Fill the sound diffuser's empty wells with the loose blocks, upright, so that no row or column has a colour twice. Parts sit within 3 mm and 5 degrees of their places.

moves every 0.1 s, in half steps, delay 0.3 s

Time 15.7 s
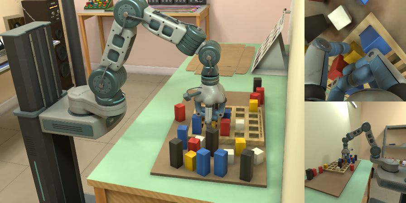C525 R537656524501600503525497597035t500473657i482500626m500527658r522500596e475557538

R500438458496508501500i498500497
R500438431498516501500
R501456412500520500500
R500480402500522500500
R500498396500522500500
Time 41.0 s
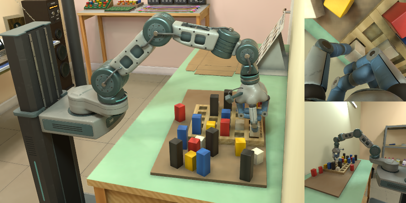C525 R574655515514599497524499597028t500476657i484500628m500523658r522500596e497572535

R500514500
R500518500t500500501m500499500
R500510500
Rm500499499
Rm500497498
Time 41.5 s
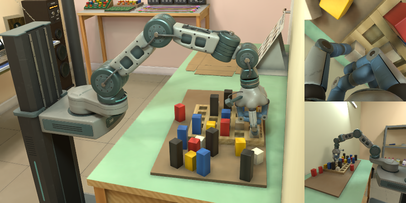C525 R574659515514599498524499597028t500476657i484500628m500523658r522500596e498573534

Rt500502499
Rt500502498m500495497
Rt500492499m500503499
Rt500488498m500507499
Rt500487499
R500500500t500496501m500505501
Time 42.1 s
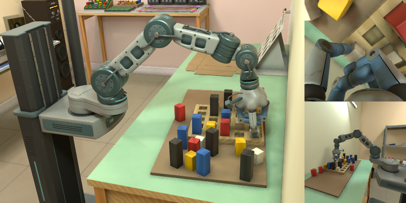C525 R574659515514599498524499597030t500474657i484500628m500523657r522500596e498573534

Rt500504501m500501501
Rt500508501
hold
R500500500t500504500
hold
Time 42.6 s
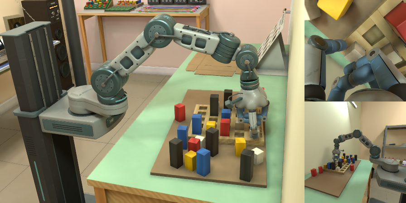C525 R574659515514599498524499597044t500466657i484500628m500529657r522500596e498573534

hold
R499478496
R494458487498502499500
R483450457497508497500
R472458429497514497500
R467466410498516494500
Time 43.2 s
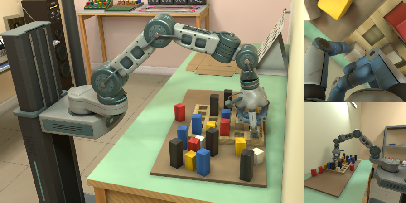C525 R574658515514599498523499597038t500472657i484500628m500529657r522500596e498573534

R464472407498516494500
R462476407498516494500
R464476407496516495500
R464478407496516495500
R464480408496516495500
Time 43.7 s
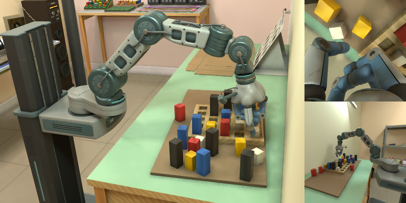C525 R567647497517598494534500594038t500472657i484500628m500529657r522500596e490569528

R468484414498516494500
R471490425498514494500
R480498448497510497500
R488504468
R495506485499502498500
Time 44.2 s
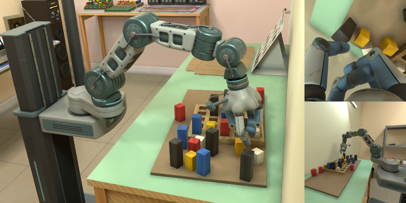C525 R558642473521597489547500588038t500472657i484500628m500529657r522500596e483568518

hold
hold
hold
R501500502
hold
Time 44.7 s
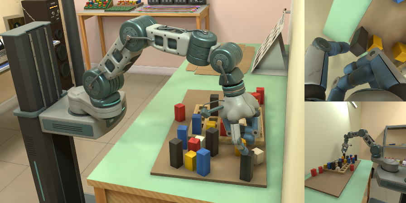C525 R554642464523597487552499586038t500472657i484500628m500529657r522500596e482569514

R501508502
R501526502e500508494
R501534502e500508494
R499530498e503506495
R500518500e501502498
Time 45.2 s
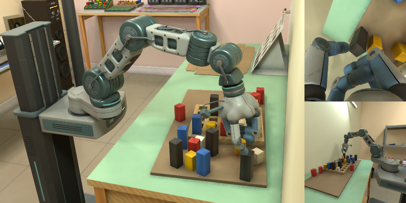C525 R555644465523597487552500586038t500472657i484500628m500529657r522500596e482570514

R501508502e502502499
hold
hold
hold
Rt500504500m500493500
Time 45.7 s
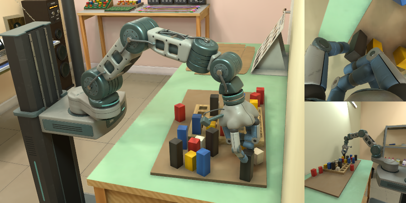C525 R555649465523597487552500586038t500472657i484500628m500529657r522500596e482571513

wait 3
Rt500502500m500497500
Rt500503499m500496499
Rt500504499m500495499
Rt500505498m500494498
hold
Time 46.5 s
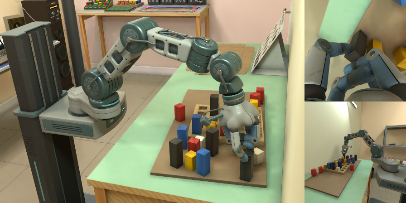C525 R555649465523597487552500586029t500475658i484500628m500523658r522500596e482571513

Rm500493497
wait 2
R500478500498500501500
R501452502
R502426512500498500500
R502418527501496502500
R507440557501490502500
R512472588500486500500
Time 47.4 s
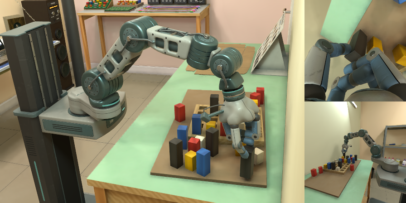C525 R555644465523596486552500586028t500476658i484500628m500523658r522500596e481570514

R514494602500484500500
R514498602500482500500
R513500600500482500500
R514502602500482500500
R512508601501484502500
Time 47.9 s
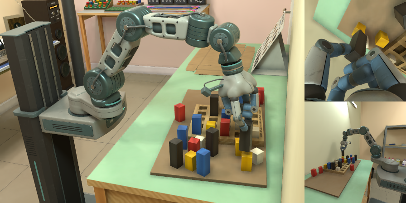C525 R557632482524596488543500590028t500476658i484500628m500523658r522500596e478563524

R513514598502484501500
R511526584502486499500
R508536569500488500500
R504536541e504502505
R501530518e505504496
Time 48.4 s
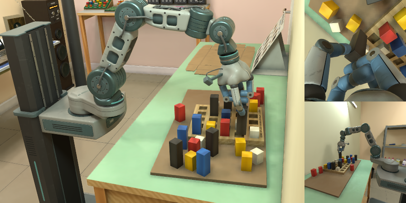C525 R560634508525597492529500596028t500476658i484500628m500523658r522500596e477558535

R499516502502498499500
R500506500
hold
hold
hold
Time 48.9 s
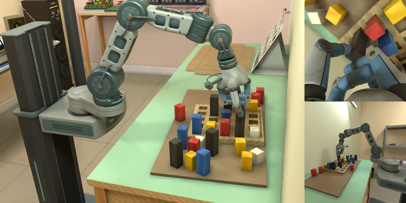C525 R561641518525597494523500597028t500476658i484500628m500523658r522500596e477558537

hold
R498498501500502500500
R496496499499502498500
R496498501499502498500
R498502499
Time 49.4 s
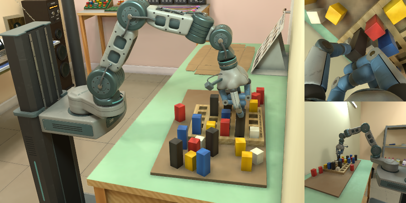C525 R562641518525597494523500597028t500476658i484500628m500523658r522500596e477558537

R500506500
R500510500
R500510500
R500512500
R500512500
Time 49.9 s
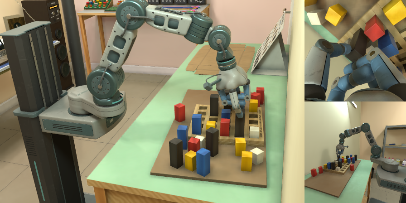C525 R561642518526596493524500597028t500476658i484500628m500523658r522500596e477558537

R500510500
R500506500
hold
hold
Rt500495500m500504500
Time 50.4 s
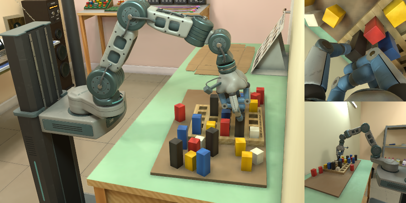C525 R561645518526596493524500597028t500476658i484500628m500523658r522500596e477558537

Rt500492500m500508500
Rt500489499m500507499
Rt500495500m500505500
Rt500501500m500501500
Rt500505500m500499500
hold
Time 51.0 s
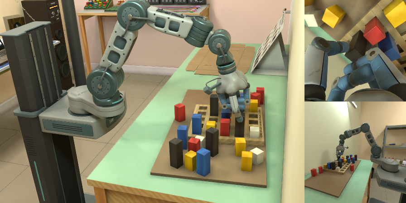C525 R561645518526596493524500597043t500467657i484500628m500529658r522500596e478558537

hold
hold
R498480494
R498464480501498502500
R495468449
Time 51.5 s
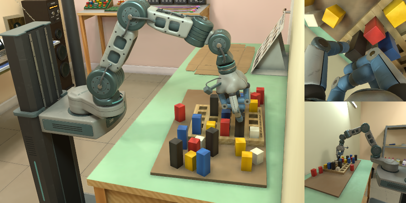C525 R561645518526596493524500597039t500471657i484500628m500529658r522500596e478558537

R493488421501500502500
R493510406
R492526404500502500500
R493536408
R491540409
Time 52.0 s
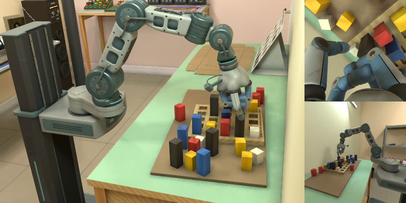C525 R560640509525597494524500597039t500471657i484500628m500529658r522500596e477559533

R492538417499502498500
R493532427
R497522449
R498514467
R497506484
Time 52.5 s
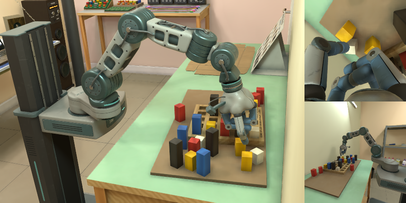C525 R558649482525597494525500597038t500471657i484500628m500529658r522500596e481567518

R499502496
hold
hold
hold
R500516500
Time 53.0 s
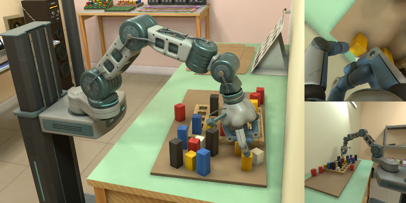C525 R557652476525597493525500597038t500471657i484500628m500529658r522500596e481569516

R500532500
R501534502
R501524502
R500512500
hold
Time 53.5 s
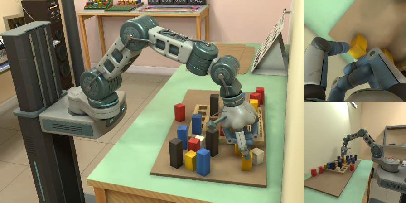C525 R558655476525597493525500597038t500471657i484500628m500529658r522500596e482570515

hold
hold
Rt500505501m500494500
hold
Rt500504500
Rm500497500
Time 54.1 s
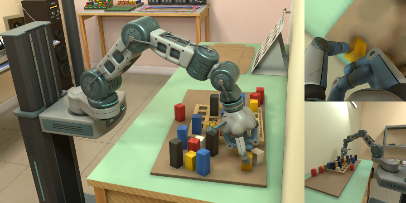C525 R558659477525596493525500597037t500472657i484500628m500528658r522500596e483570515

Rt500501499m500496499
Rt500502499m500494499
Rm500493498
Rt500503499m500493498
Rt500504499m500493497
Rt500505499
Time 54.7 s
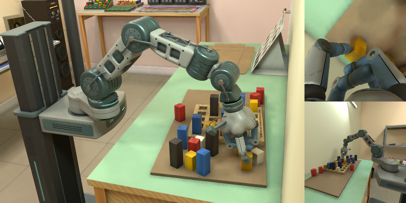C525 R558659477525596493525500597028t500475658i484500628m500522658r522500596e483570515

hold
hold
R499476502501502502500
R497448505501504502500
R493418517500512500500
R488406529500520500500
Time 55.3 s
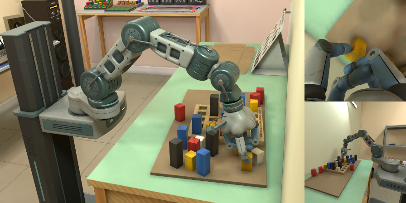C525 R558658477525597493525500597028t500475658i484500628m500522658r522500596e483570515

R482414543500528500500
R478436553500536500500
R475458556501540502500
R476474557501540502500
R476486557501540502500
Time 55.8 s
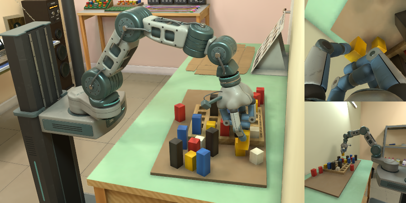C525 R555639482524597490538500592028t500475658i484500628m500522658r522500596e477562522

R476490557501538502500
R475490556501538502500
R475490556500538500500
R476492557500540500500
R475492556501540502500
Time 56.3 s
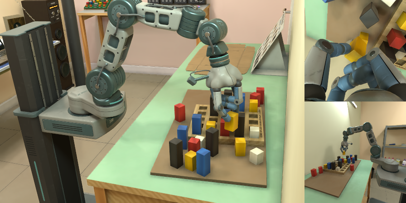C525 R548632497519597482569500573028t500475658i484500628m500522658r522500596e471555535

R477492555501538502500
R477492555499538502500
R475490556501540502500
R477492555501540502500e499498523
R477494555501538502500e500500521
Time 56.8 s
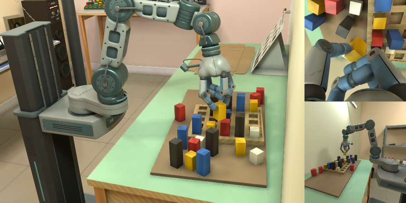C525 R542630511512597477590499544028t500475658i484500628m500522658r522500596e467552545

R474496554501538502500
R477504555500538500500
R477518555500538500500
R478546551501538502500
R478570546501534502500
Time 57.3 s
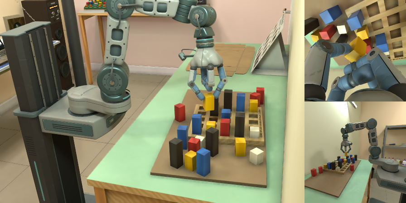C525 R535628525503597475600500510028t500475658i484500628m500522658r522500596e466552552

R485582534500524500500
R491580519502514499500
R496564507502506499500
R499542502
R498518501
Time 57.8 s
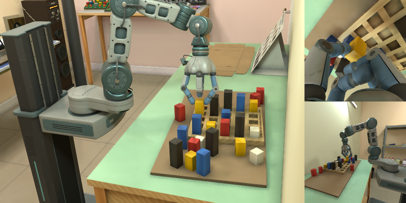C525 R529641538494596474598500479028t500475658i484500628m500522658r522500596e468552556

R500504500
hold
R500500500
hold
R499502498
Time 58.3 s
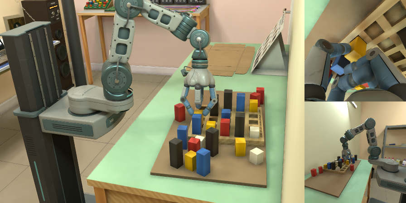C525 R529651539494597475597500476028t500475658i484500628m500522658r522500596e472553556

R501506496498500499500
R501510496
R500512500
R500512500
R500512500
R500510500
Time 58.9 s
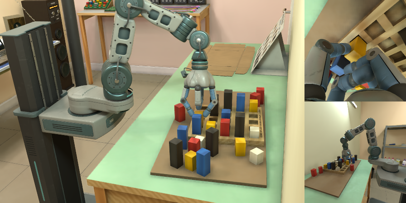C525 R529653538494596474597499476028t500475658i484500628m500522658r522500596e472553556

R500510500
hold
hold
hold
Rt500492500m500505500
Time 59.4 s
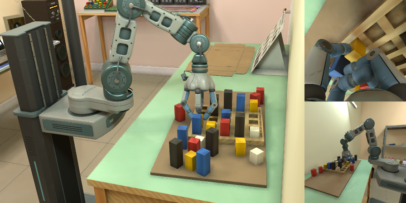C525 R529656538494596474597499476028t500475658i484500628m500522658r522500596e474553557

Rt500487499m500508500
Rt500489498m500507499
Rt500495499m500505500
Rt500504500m500501500
Rt500506501
Rt500506501m500499500
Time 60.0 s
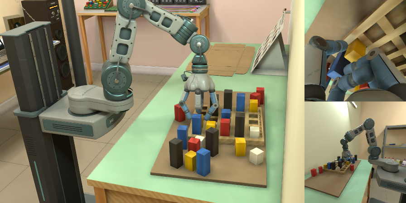C525 R529656538494596474597499477044t500465657i484500628m500528658r522500596e474553557

hold
Rt500502500
hold
hold
R500480500502500501500
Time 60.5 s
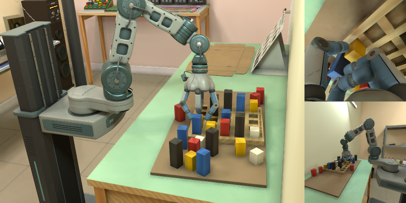C525 R529656538494596474597499477039t500471658i484500628m500529658r522500596e474553557

R499458496502502501500
R494442475504504501500
R489440451508508500500
R484456427511512497500
R480474412515514495500
R480490406515516495500
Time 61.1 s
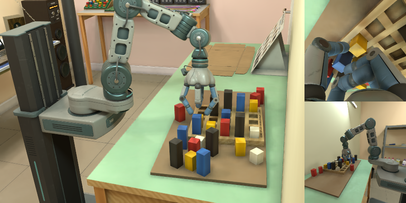C525 R528648537494597476597500475038t500471658i484500628m500529658r522500596e470552555

R479496404515516493500
R479502404515516493500
R480504406515516493500
R482516418513514494500
R484526434511510495500
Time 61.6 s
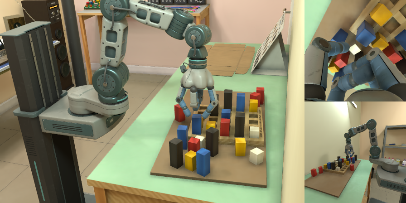C525 R524642515495599489593500463038t500471658i484500628m500529658r522500596e463552544

R490530459507506496500
R497526482
R499516496
hold
R500500500
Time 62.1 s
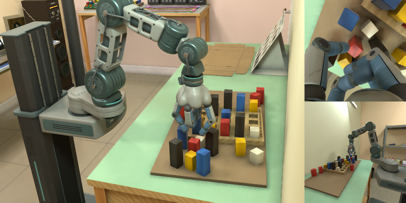C525 R519647496499600501588501453038t500471658i484500628m500529658r522500596e464554531

hold
hold
hold
R500516500
R500532500
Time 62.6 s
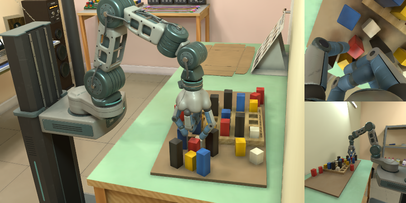C525 R519649495500600500588500453038t500471658i484500628m500529658r522500596e464554531

R502534499
R500524500
R501512502
hold
R500500500
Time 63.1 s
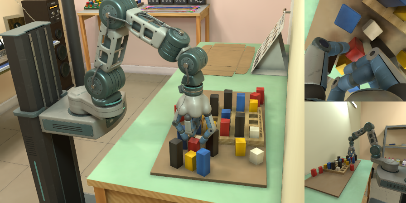C525 R520654495500600500588501453038t500471658i484500628m500529658r522500596e466555530

hold
Rt500505500m500494500
R500500500
hold
Rt500501500m500497500
Rt500501500m500496500
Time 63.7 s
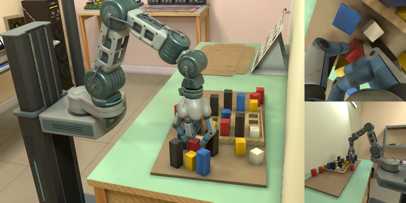C525 R520655496500600500588500453034t500473658i484500628m500526658r522500596e466555529

Rm500494499
Rt500502499m500493498
Rt500503498m500493497
Rt500504498m500493496
Rt500505498m500494496
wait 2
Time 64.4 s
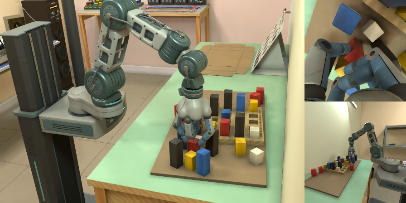C525 R520655496500600500588500453028t500475658i484500628m500522658r522500596e466555529

R500476500
R500450500
R501420502
R504402505
R518400520500498500500
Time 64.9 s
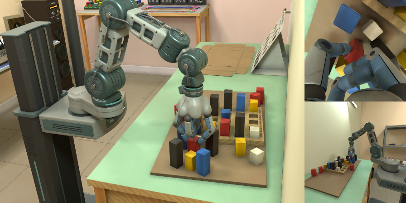C525 R520652496500600500588500453028t500475657i484500628m500522657r522500596e466555530

R532412536500496500500
R551440558500492500500
R564466573501490502500
R572490581501490502500
R575502582500490500500
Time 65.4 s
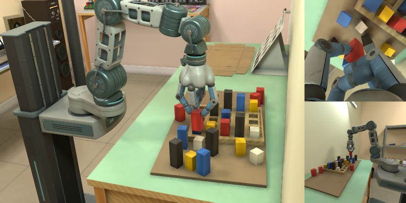C525 R524629501501600500589499455028t500475657i484500628m500522657r522500596e462553536

R573506583500490500500
R570506581500490500500
R572508581502490499500
R572510581501490498500
R570516581499490498500
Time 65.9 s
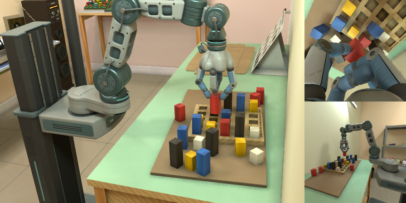C525 R543627522499600500593501464028t500475657i484500628m500522657r522500596e473554543

R570522579499490498500
R567536576499490498500
R560550568500492500500
R545562553502494499500
R531568534501496498500
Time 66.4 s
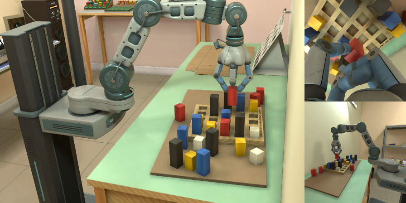C525 R562631543500600500596500472028t500475657i484500628m500522657r522500596e489560551

R515556514
R506538505e507510494
R501518502
hold
R499498498500500500500
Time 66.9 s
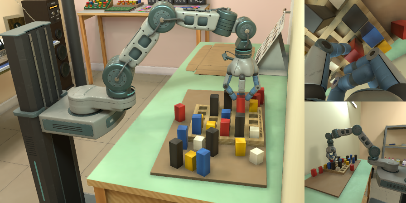C525 R571647554500600500597500476028t500475657i484500628m500522657r522500596e500566557

hold
hold
R500500500
R498504501500498500500
R498508501499498502500
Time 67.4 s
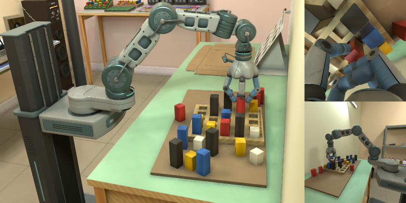C525 R571648553500600500597500476028t500475657i484500628m500522657r522500596e500567556

R498510501
R501512502
R500512500
R500512500
R500512500
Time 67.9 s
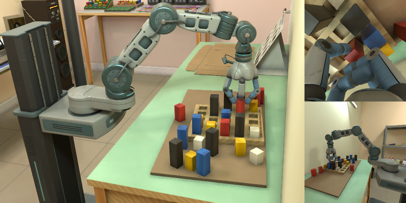C525 R571650554499600500597501477028t500475657i484500628m500522657r522500596e501568556

R500510500
R500506500
hold
hold
Rt500492500m500507499
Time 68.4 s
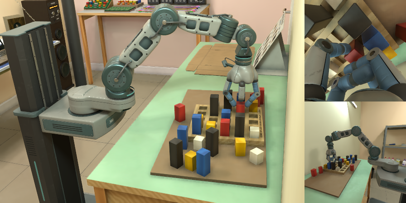C525 R571653554499600500597501477028t500476657i484500628m500522657r522500596e502569556

Rt500489500
Rt500486499
Rt500497500m500505500
Rt500504500m500501501
Rt500507501
Rt500505500m500499501
